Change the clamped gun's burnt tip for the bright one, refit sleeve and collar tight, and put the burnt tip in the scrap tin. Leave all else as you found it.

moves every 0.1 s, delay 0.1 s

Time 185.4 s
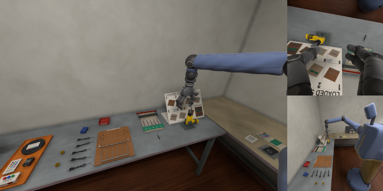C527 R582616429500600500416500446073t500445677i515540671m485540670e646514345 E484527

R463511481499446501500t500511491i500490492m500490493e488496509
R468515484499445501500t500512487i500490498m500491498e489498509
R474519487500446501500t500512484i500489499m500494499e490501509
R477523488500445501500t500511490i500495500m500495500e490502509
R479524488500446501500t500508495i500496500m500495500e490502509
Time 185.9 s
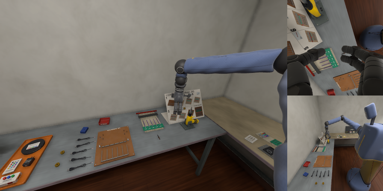C527 R566624422501600500499500400038t500464661i515523660m485526660e640512349 E484527

R479524489500445501500t500506499e489503510
R480524489500445501500t500505500i500498500m500497500e488503510
R479525489500445501500t500506500e486502511
R479524489500446501500t500504499i500499499m500499499
R480524489500446500500t500508497i500494498m500495498
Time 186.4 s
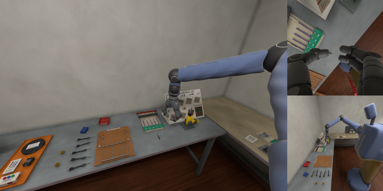C527 R555638417501600499583499444024t500474658i515521660m485521660e632511355 E484527

R480524489500449501500t500501500i500499500m500499500e493524514
R479525489500455501500t500505499i500496499m500496499e499535514
R480525489500465501500t500500502i500503501m500502501e498533513
R480524489501475501500e496530512
R480523489501486500500i500503501m500503501e493526512
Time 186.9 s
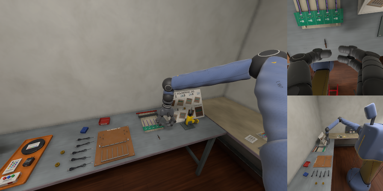C527 R544651412501600499598499520017t500479658i515519659m485518659e629524362 E484527

R481523490500495500500e490520512
R483520492
R486515493
R491510494
R494505496
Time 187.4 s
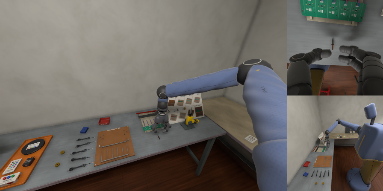C527 R536662408501600500596499528020t500478659i515520660m485520660e623530367 E484527

R497501497
R498499498
hold
hold
R499503500
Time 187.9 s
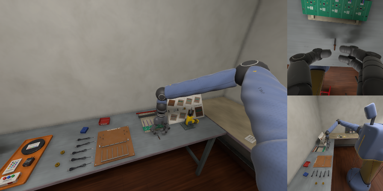C527 R535664407501600500596499527020t500478659i515520660m485520660e623531367 E484527

R499508500
R498515500
R498520501501500501500
R498521501
R499518500
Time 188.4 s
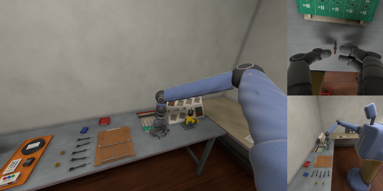C527 R535672408500600500596500527020t500478659i515520660m485520660e622536369 E484527

R499513499e497507503
R500508499
R499503499
R500500498500500500500
hold
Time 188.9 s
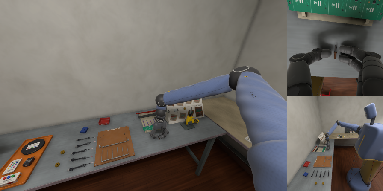C527 R535677408500600500596500528020t500478659i515520660m485520660e621538370 E484527

hold
R499499499
R499500499
R500501499
R500501499
hold
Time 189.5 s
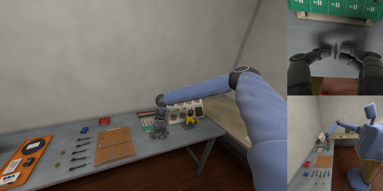C527 R535678408500600500596500528020t500478659i515520660m485520660e621538370 E484527

R499500499
R499501499
R499501499
R500501499
R500499499
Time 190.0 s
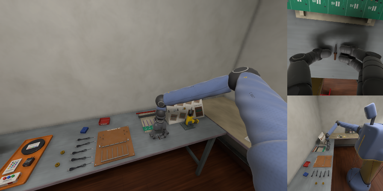C527 R535678409500600500596500528020t500478658i515520660m485520660e621539370 E484527

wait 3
Rt500499500
hold
Rt500505500i500495500m500495500
hold
hold
Rt500503500i500495500m500495500
Rt500503500
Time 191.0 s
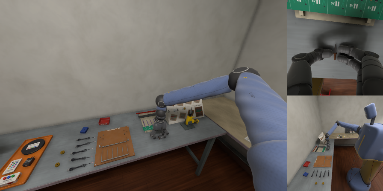C527 R535678408500600500596500528010t500483658i515516660m485516660e621539370 E484527

Rt500503500i500496500m500496500
R499500499t500504500i500496500m500496500
Rt500504500i500496500m500496500
Rt500499500i500501500m500501500
R500499499t500500499i500499499m500499499
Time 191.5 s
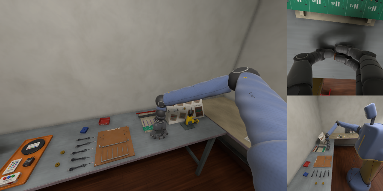C527 R535678409500600500596500528002t500486659i515511660m485511660e620539370 E484527

Rt500501498
Rt500503498i500498499m500498499
Rt500502499
hold
hold
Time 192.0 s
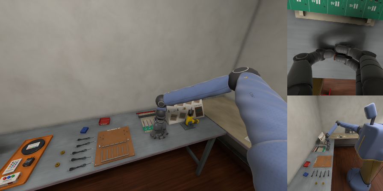C527 R535678408500600500596500528002t500486657i515511659m485511659e621539370 E484527

R499498499
R499496499
R499493499
R499489498
R499484498
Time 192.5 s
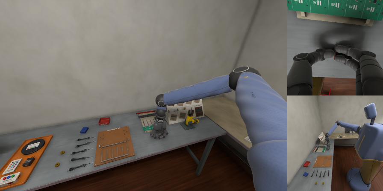C527 R535676408500600500596500528001t500487657i515511659m485511659e621538369 E484527

R497479500m500498500
R489476503501500500500
R479476505503500501500i500498500
R464480509505501501500t500502500
R455486513506501501500m500498499e468493514
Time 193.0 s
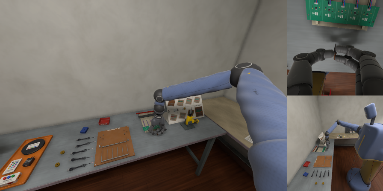C527 R527666411498600504596500527001t500487658i515510660m485510660e617533370 E484527

R448488515507501501500i500498499e462494516
R447488515508500502500t500503499e464496514
R448489515508501502500e464498513
R448489515508501502500i500497499e461499513
R446491515508501502500e461500512
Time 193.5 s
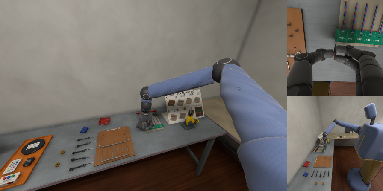C527 R500661420496599517597499525001t500487659i515510660m485510660e597530378 E484527

R446494515508500503500e459502511
R447497515508500502500
R447497515508501502500
R446497515509501503500
R446498515509501503500
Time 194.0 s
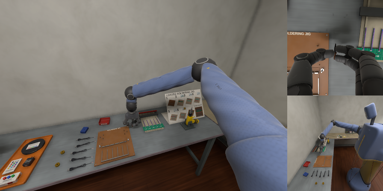C527 R473659429493595530597499524001t500487659i515510660m485510660e574531383 E484527

R447498515508501502500
R446498516508500502500
R446498516509500502500e451508502
R447498515509501502500e451508500
R447498515509501503500e453508498
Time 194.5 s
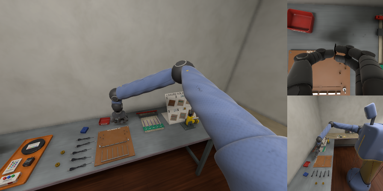C527 R445659438491590543597499523001t500487659i515510660m485510660e548534385 E484527

R447498515508501503500e452512497
R447498516508501502500
R446498516509500502500
R448499515509500502500
R450499514508501502500
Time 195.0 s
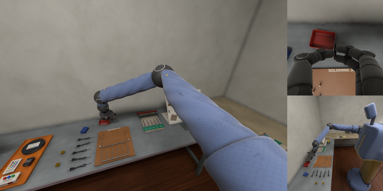C527 R417659447489583554598499521001t500487659i515510660m485510660e523539382 E484527

R460502512507501502500
R471506508505500502500
R486507504
R496505502
R500503499
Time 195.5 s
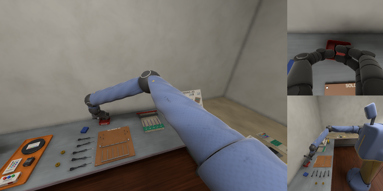C527 R405661452487579559598500521001t500487659i515510660m485510660e511545379 E484527

R500501499501500500500
hold
hold
hold
hold
R501498499
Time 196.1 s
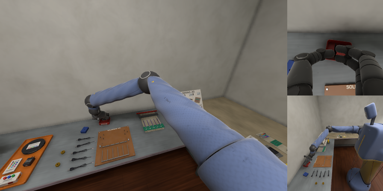C527 R405662452487579560598500521001t500487659i515510660m485510660e511545379 E484527

R501499499
hold
hold
hold
R500500502
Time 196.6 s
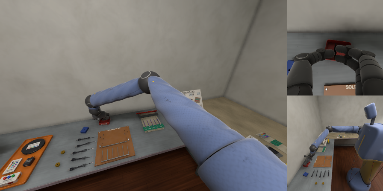C527 R405662452487579560598500521001t500487659i515510660m485510660e511545379 E484527

R501502505
R501507505
R501510502
R500510500
R499506500
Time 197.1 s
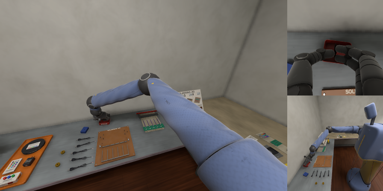C527 R406666454488579560598500520001t500487659i515510660m485510660e511548379 E484527

R499503499
hold
hold
hold
R500498499t500501500i500498499m500499500
R500497499t500499500i500499500m500499500
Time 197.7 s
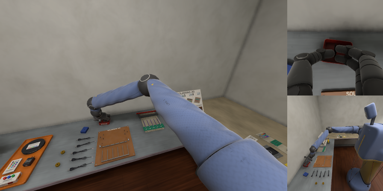C527 R406667454487579560598500521001t500487659i515510660m485510660e511549379 E484527

R499495498t500498500i500502500m500502500
R499492498t500497500i500503500m500503500
R499486499t500495500i500507500m500507500
R501480498501500500500t500487500i500514500m500514500
R505474493502497501500t500484500i500517500m500517500
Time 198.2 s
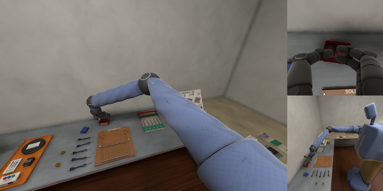C527 R406662454487579560598500521015t500480659i515517660m485517660e512546379 E484527

R510471486503494501500
R518467477504490502500
R522464470506487503500i500503500
R527462466507485503500e557463505
R527463465506484503500
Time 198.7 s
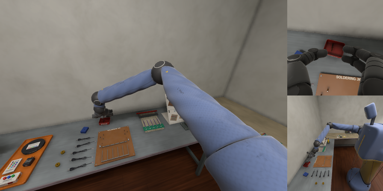C527 R415645442473572564592501538040t500467659i515530660m485530660e533529382 E484527

R525464466506484503500
R523467469506485503500
R517475476504489502500
R511483484503492501500
R504491492
